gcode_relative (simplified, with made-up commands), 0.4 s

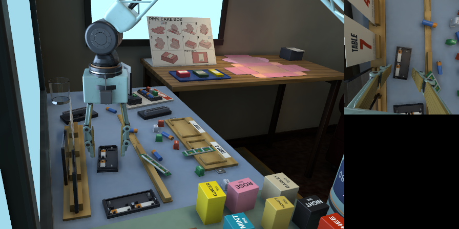R 899 -52 919, 0 1 -100, -99 -13 0, 77. Base. Camera 771 754 1402, -7 -91 -41, -100 5 7

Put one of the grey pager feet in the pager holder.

G91 G1 X0.8 Y-2.1 Z-5.6 A0.0 B0.0 C0.0 S77.1
